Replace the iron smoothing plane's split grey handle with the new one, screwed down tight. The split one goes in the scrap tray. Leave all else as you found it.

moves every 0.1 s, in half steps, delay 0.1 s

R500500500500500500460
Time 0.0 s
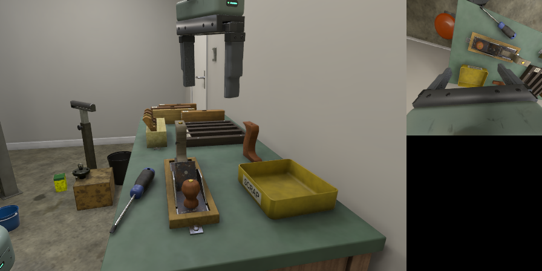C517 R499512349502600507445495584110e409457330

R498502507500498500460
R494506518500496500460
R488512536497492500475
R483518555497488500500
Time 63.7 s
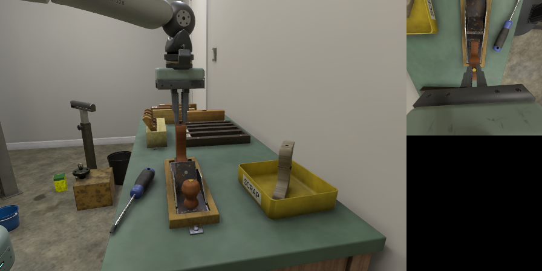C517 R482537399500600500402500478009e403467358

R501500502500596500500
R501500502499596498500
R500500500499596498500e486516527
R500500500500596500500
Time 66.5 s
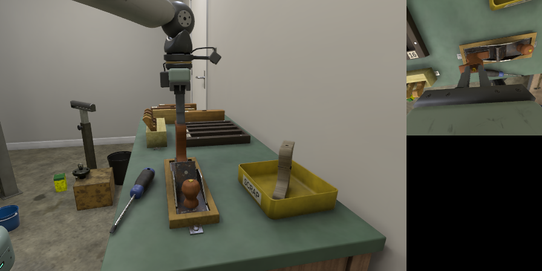C517 R482538399500600500522500402019e407465350

R500500500500392500500
R500498500500392500500
R500500500500392500500
R500500500501392502500
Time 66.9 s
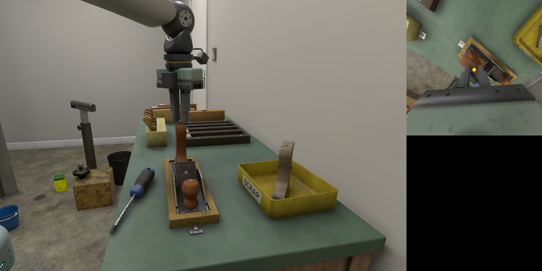C517 R482537399500600500587500451019e410464347

R500500500501392502500
R500500500500394500500e507500492
R500500500500394500500
R498500501500392500500
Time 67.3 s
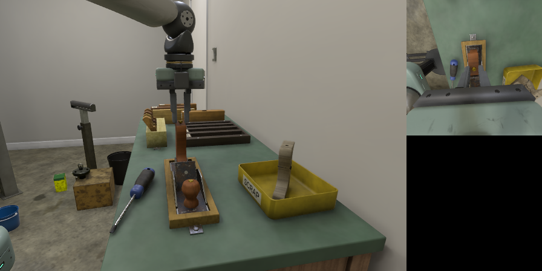C517 R482538399500600500595500531019e412464344

R502500499500392500500
R500500500500392500500
R500500500500392500500
R500500500500392500500
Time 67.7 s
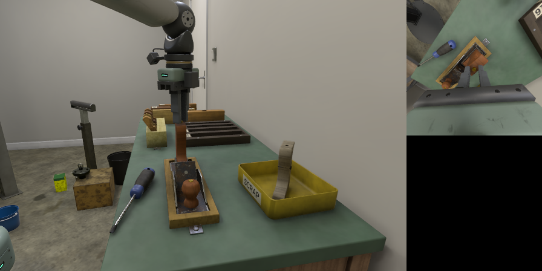C517 R482538399500600499540501591019e415464341

R500500500500400500500
R500500500501438502500
hold
hold
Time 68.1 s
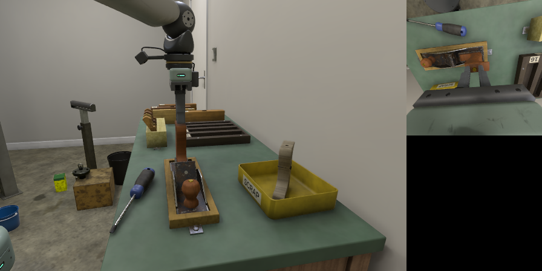C517 R482538399500600500483500598019e417464338

R500500500500500500481
hold
hold
hold
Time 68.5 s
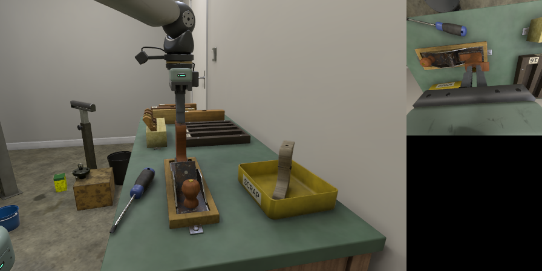C517 R482538399500600500482500598009e417464338

R500500500500508500500
R500500500500548500500e489498512
R500500500499588498500
R500500500499604498500
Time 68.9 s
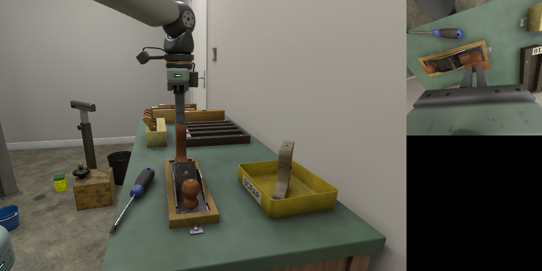C517 R482538399500600500508500600009e416464339

R500500500500606500500
R500500500500608500500
R500500500500608500500
R500500500500608500500
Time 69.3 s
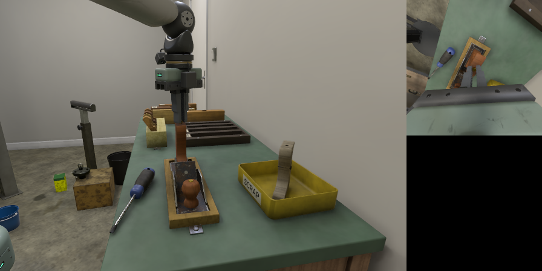C517 R482538399500600500579500562009e414463342

R500500500500608500500
R500500500500608500500
R500500500499608498500e485504520
R500500500500608500500
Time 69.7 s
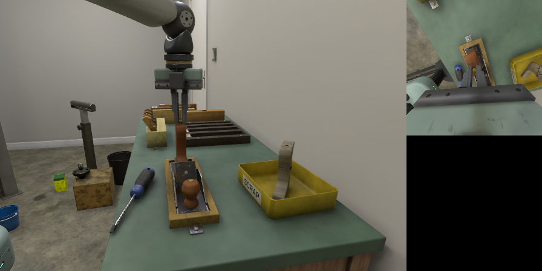C517 R482538399500600500599500483009e412464344

R500500500500608500500
R500500500500608500500
R500500500500608500500
R500500500500608500500
